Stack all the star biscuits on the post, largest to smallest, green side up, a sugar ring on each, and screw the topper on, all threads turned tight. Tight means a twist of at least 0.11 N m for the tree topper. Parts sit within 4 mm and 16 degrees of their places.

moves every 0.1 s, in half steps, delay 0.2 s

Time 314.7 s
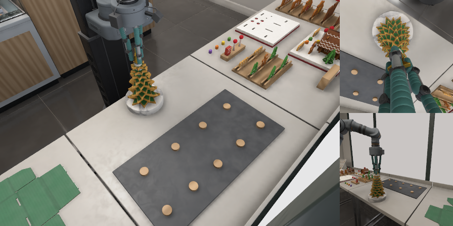C550 R469621417499600500458500591026e463539475

hold
R501500501500504497500
R501500501500504497500
R501500501500506497500
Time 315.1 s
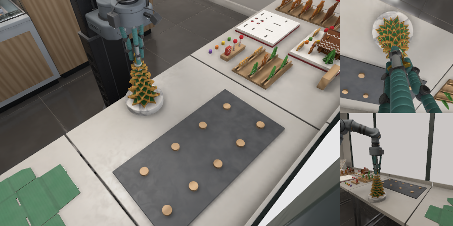C550 R469621417499600500469500595026e463539475

hold
hold
R501500501500502497533
hold
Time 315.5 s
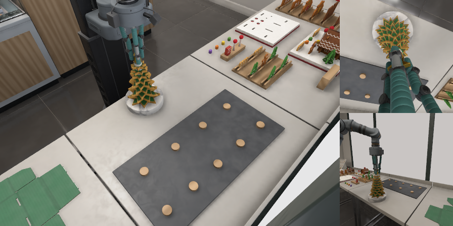C550 R469621417499600500471500596026e463539475

hold
hold
hold
R499500499
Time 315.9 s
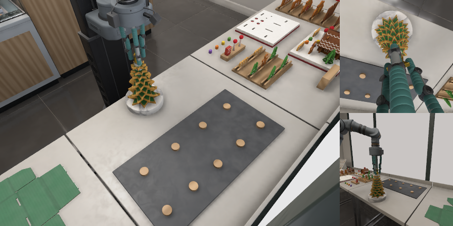C550 R469621417500600500472500596040e463539475

hold
hold
R500494500500500500520
R500458500
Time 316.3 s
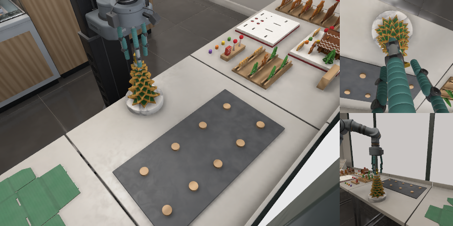C550 R469621417500600500472500596059e463539475

R500420500
R499400499
R499400499
R500422500
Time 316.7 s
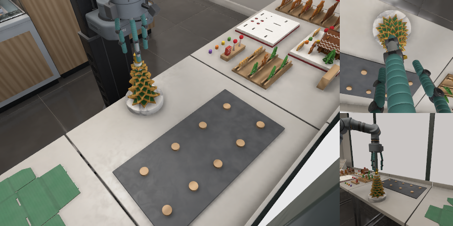C550 R469612417500600499472501596073e462539476

R501450501
R501476499
R501494499
R500500500
